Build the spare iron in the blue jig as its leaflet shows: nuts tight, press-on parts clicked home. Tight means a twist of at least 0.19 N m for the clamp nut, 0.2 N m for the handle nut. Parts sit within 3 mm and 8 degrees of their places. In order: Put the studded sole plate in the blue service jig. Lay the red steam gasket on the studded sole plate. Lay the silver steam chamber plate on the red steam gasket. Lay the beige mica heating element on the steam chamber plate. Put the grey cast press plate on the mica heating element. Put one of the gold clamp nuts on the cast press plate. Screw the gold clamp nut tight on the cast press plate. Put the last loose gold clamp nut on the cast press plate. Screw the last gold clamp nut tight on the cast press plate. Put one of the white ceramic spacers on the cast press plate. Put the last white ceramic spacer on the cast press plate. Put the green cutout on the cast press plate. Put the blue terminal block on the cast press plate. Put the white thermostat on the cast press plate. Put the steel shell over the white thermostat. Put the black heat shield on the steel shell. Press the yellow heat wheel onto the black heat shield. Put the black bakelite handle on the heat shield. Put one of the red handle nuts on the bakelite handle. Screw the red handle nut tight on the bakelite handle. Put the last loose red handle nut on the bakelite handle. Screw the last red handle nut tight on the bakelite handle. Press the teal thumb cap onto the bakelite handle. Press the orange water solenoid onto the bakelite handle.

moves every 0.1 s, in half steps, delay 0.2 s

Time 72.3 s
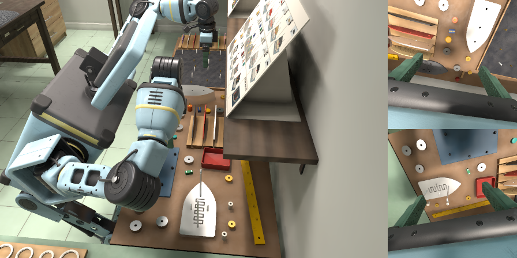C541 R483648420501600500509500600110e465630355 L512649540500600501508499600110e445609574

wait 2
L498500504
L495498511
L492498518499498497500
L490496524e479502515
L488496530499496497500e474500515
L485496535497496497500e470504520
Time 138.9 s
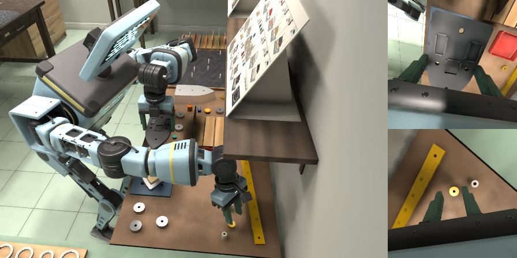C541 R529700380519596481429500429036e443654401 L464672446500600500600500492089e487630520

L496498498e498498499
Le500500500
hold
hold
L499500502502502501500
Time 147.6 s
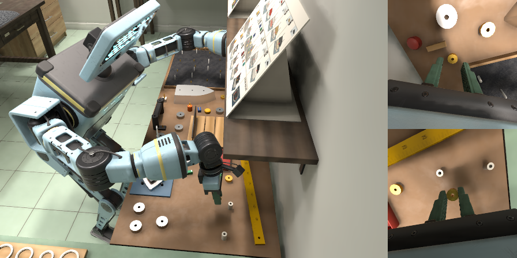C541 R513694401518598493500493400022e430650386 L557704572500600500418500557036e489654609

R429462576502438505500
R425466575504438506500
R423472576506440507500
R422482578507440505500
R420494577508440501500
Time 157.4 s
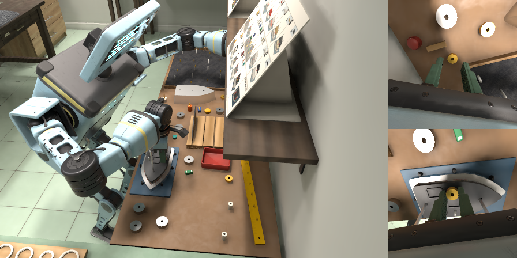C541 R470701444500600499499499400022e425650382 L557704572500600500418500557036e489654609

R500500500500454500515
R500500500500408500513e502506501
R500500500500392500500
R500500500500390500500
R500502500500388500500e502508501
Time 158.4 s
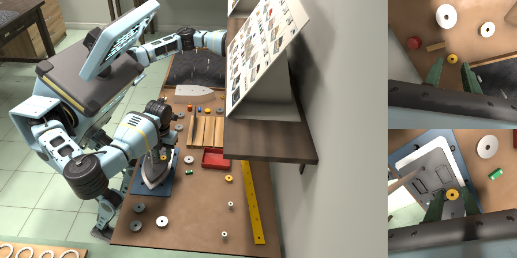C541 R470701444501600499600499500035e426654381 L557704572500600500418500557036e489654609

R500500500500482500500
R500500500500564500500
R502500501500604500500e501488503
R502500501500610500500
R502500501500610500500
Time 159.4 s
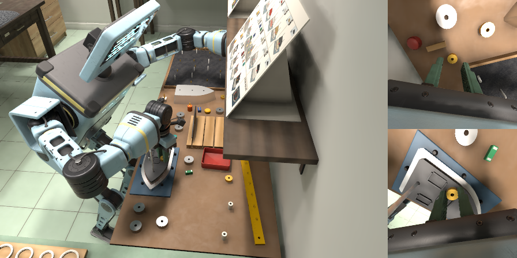C541 R470701444501600499555499417021e426651381 L557704572500600500418500557036e489654609

R502500501501520498514
R500500500500436500500
R500500500500396500500
R500500500500390500500
R500500500500390500500e502506501
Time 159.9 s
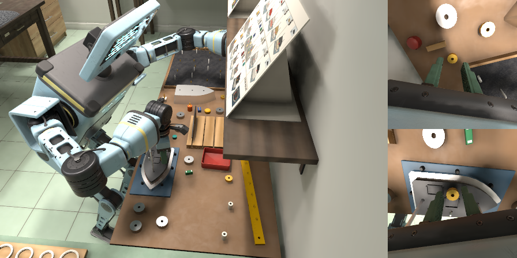C541 R470701444500600499541499409035e426651382 L557704572499600500418500557036e489654609

R500500500500390500500
R500500500500388500500
R500500500500388500500e502508501
R500500500500390500500
R500500500500406500465
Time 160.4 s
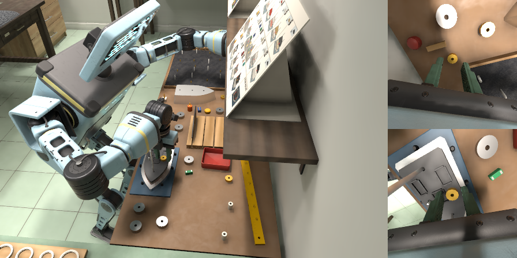C541 R470701444501600499600499500035e426654382 L557704572500600500418500557036e489654609

R500500500500482500500
R500500500500564500500e498490499
R500500500500604500500
R500500500500610500500
R502500501500610500500
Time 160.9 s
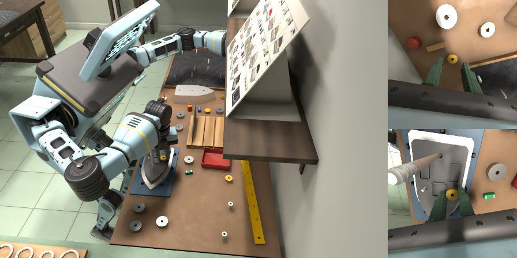C541 R470701444501600499600499495022e426653381 L557704572500600500418500557036e489654609

R502500501500610500500e499486502
R502500501500612500500
R500500500500612500500
R500500500500610500500
R500500500500602500500e497484501
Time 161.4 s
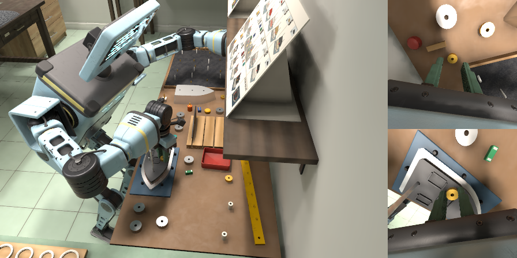C541 R470701444500600499555499416022e426651382 L557704572500600500418500557036e489654609

R502500501498564499500
R502500501498522499500
R500500500500504500500
hold
R500500500500492500515
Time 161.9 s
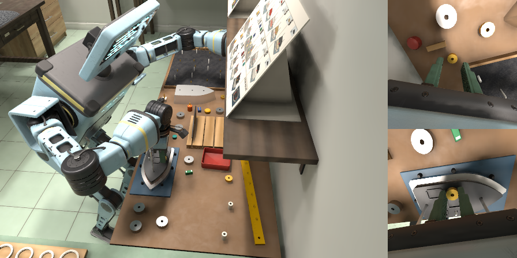C541 R470701444500600499498499400022e425649382 L557704572500600500418500557036e489654609

R500500500500454500513
R500500500500412500500
R500500500500394500500
R500500500502390501500
R500500500502390501500e499506497
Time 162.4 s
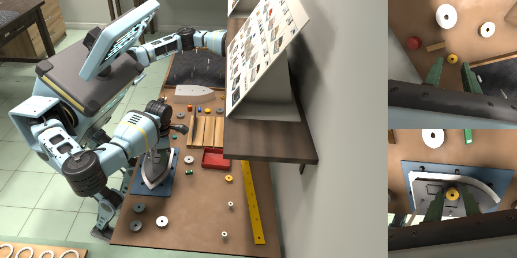C541 R470701444501600499550499413035e426651382 L557704572500600500418500557036e489654609

R500500500500390500500
R500500500500390500500
R500500500500390500500
R500502500500390500500e502508501
R500500500500406500465
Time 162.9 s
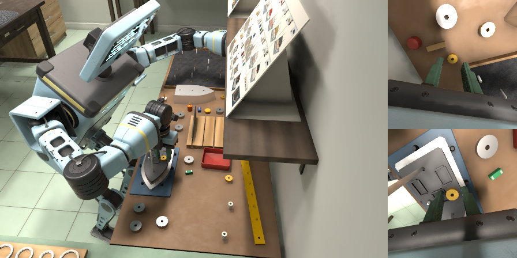C541 R470701444500600499599499489035e426654381 L557704572500600500418500557036e489654609

R500500500500482500500
R500502500500564500500
R502502501500602500500e498490499
R502502501500610500500
R502502501500612500500
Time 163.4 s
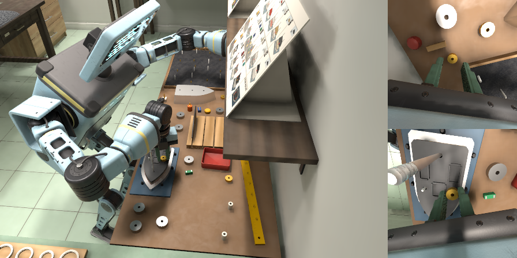C541 R470701444500600499600499495022e426654381 L557704572500600500418500557036e489654609

R502500501500612500500e499486502
R502500501500612500500
R502500501500610500500
R502500501501610498500
R502500501499596497515e499488502
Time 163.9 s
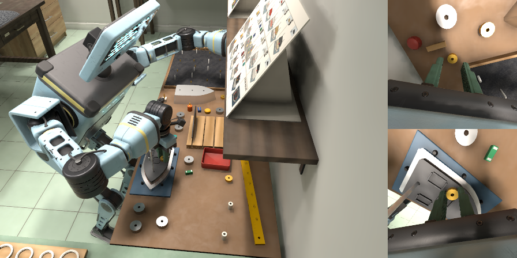C541 R470701444500600499555499416022e426651382 L557704572500600500418500557036e489654609

R502500501500518500513
R502500501500434500500
R501500498500396500500e499506497
R498500499500390500500
R500500500500390500500
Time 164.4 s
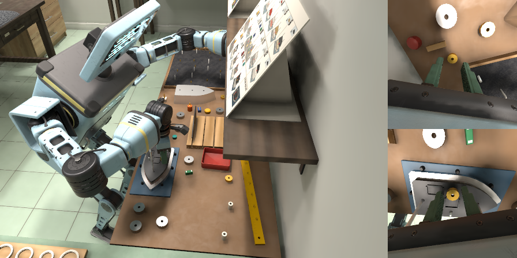C541 R470701444501600499541499409035e426651382 L557704572500600500418500557036e489654609

R500502500500390500500
R500500500500390500500e502508501
R500500500500390500500
R500500500500390500500
R500500500500404500465e500502500
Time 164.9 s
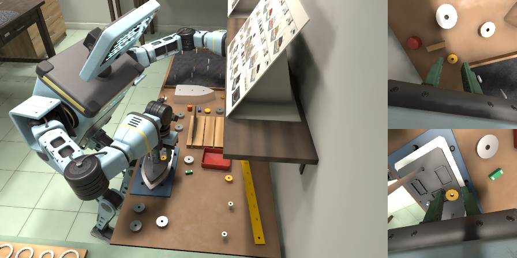C541 R470701444501600499600499499035e426654381 L557704572500600500418500557036e489654609

R500500500500482500500
R500500500500566500500
R502500501500604500500
R502500501500610500500
R502500501500612500500e498488499
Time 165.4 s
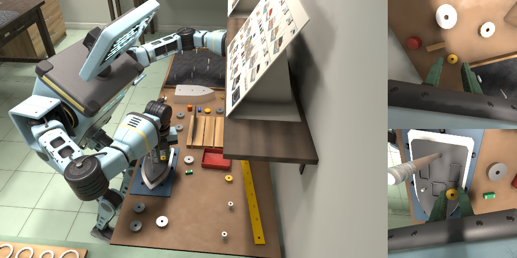C541 R470701444501600499600499495021e426654381 L557704572500600500418500557036e489654609

R502500501500612500500
R502500501500612500500
R502500501501610498500e497486501
R502500501501612498500
R502500501500604500500
